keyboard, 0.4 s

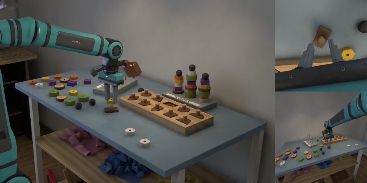R -109 631 1626, 0 100 -1, -74 1 67, 36. Camera 1512, 0 34 94, 100 -1 0

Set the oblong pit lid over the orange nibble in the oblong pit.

> a1 f10
